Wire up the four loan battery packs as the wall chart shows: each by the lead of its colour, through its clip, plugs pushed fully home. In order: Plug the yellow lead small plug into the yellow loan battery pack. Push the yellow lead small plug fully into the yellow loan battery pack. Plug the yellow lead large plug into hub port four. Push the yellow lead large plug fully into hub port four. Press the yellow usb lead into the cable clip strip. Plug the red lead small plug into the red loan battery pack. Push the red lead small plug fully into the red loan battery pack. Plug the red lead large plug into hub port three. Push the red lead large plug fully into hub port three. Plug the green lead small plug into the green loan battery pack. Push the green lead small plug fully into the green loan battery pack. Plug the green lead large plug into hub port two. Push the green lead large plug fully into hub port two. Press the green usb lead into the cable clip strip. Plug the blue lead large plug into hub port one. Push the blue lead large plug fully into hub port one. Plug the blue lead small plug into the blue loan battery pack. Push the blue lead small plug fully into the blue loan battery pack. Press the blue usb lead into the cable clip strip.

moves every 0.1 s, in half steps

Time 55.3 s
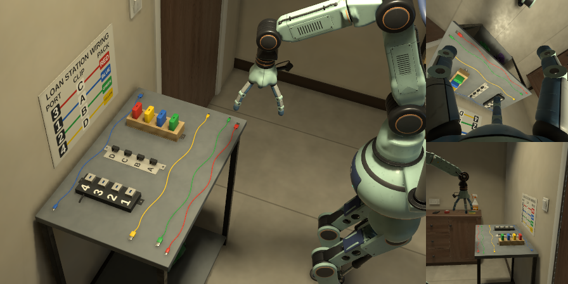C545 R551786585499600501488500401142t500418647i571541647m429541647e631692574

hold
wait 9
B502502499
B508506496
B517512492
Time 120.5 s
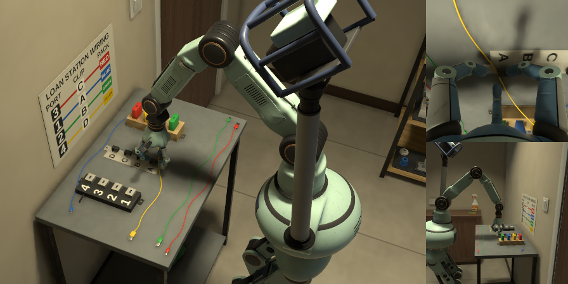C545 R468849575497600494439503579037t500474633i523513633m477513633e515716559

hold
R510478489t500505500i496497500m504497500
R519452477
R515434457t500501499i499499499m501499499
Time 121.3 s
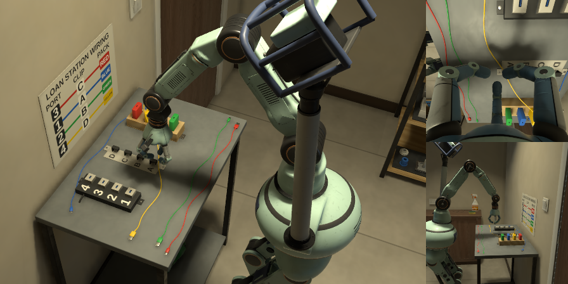C545 R470831560497600494439503579021t500480631i515509630m485509630e526704549

R481476436t500503500i497498499m503498499
R474478412t500499502i503502503m496502503
R473484397i502501502m497501502
R472492388500504500500
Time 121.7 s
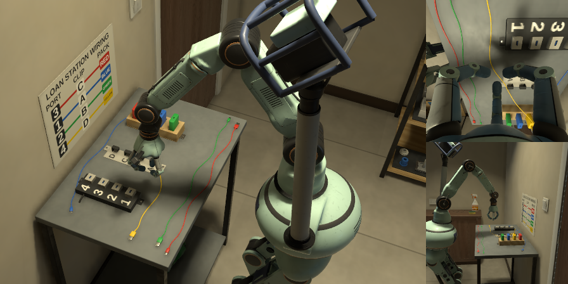C545 R464827540497600494439503579025t500479633i517510632m483510633e526702541

R471500390498510499500
R475504398496528499500
R481504406494548498500
R487506423492558497500
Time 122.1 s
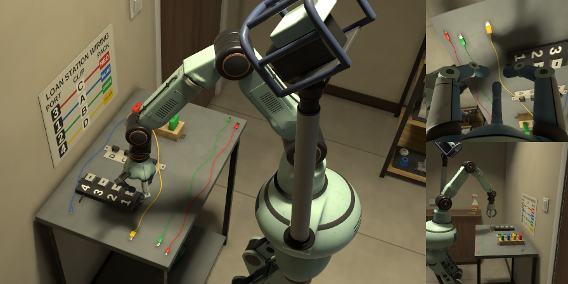C545 R460827520497600493457505590026t500479633i518510633m482510633e523704532

R494506440492558497500
R495504460494550498500
R497506473494540498500
R499510472494542498500
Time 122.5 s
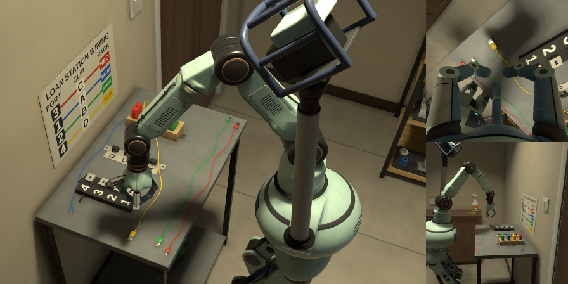C545 R458829509495599490498510599026t500479633i518510633m482510633e521706528

R499518468493548495500
R498536465493552495500
R497554467493550495500
R499566478495534496500
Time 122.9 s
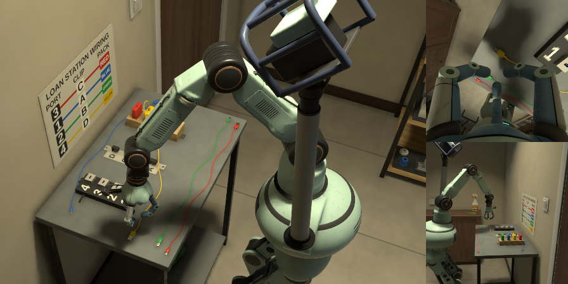C545 R458838502495599487534514593026t500479633i518510633m482510633e517710525

R499566491498514499500
R501554498500504500500
R502540501
R502532501
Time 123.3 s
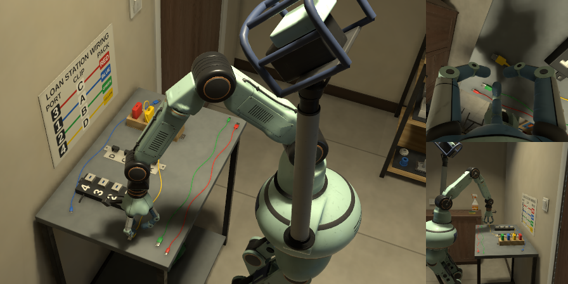C545 R458849502495599487537514592026t500479633i518510633m482510633e510716523

R500526500
R500516500
R500508500
hold
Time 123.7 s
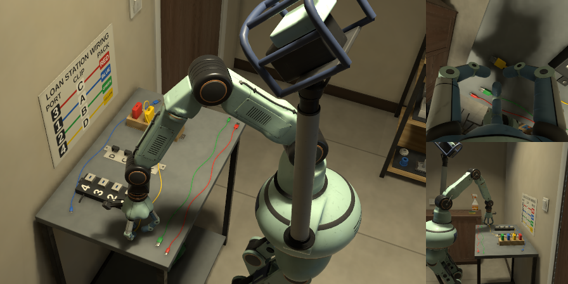C545 R458852502495599487537514592026t500479633i518510633m482510633e508719523

hold
hold
R485514499
R473528497500502500500
R480530497
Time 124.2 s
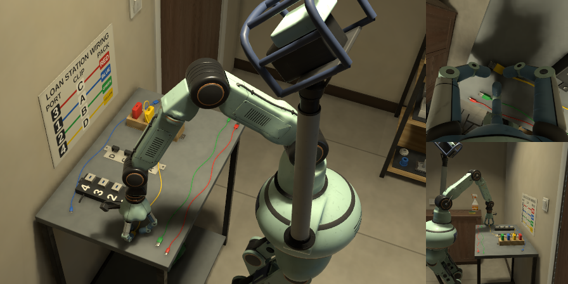C545 R455855501495599487538514591026t500479633i518510633m482510633e505722522

R494520500
R499514502
R500510500
hold
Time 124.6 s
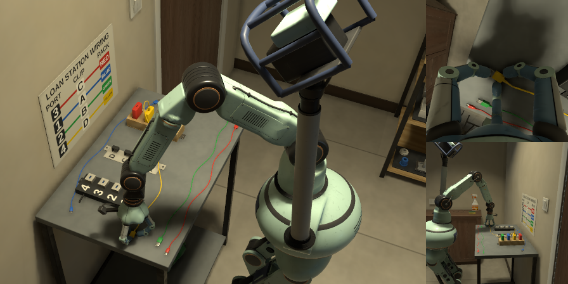C545 R454858501494599487538515591026t500479632i518510632m482510632e504724522

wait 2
R502504501t500505501i496498500m504498500
hold
Ri496498500m504498500
Rt500504500i496498500m504498500
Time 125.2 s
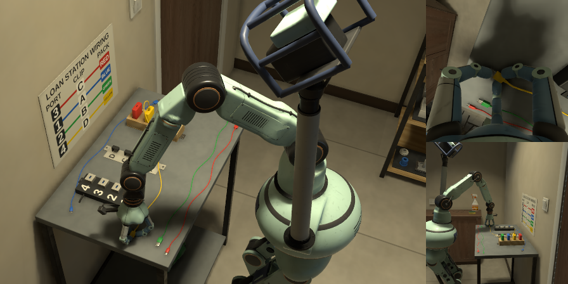C545 R454857501494599486538515591019t500482632i514509633m485508633e504724522

Ri501500500m501500500
R501506503t500503501i501500500
Rt500503501m500501500
Rt500499500i496498498m503498498
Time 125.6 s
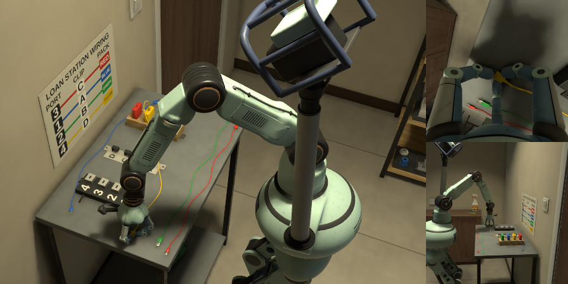C545 R454857501494599486538515591017t500485631i515508633m485508633e504724522

Rt500499499i495497497m505497497
Rt500499500
Ri496498498
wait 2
R508474501
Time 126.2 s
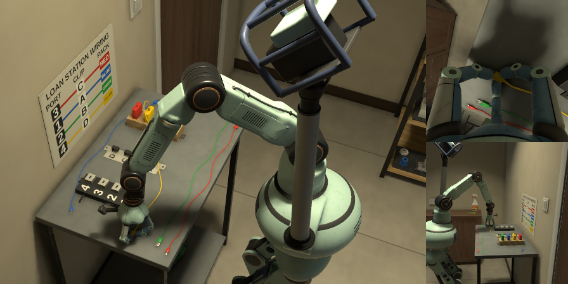C545 R454858501494599486538515591015t500484630i514507632m486507632e504724522

R519440500
R537408505504492499500
R552392508509482499500
R562384511511474498500
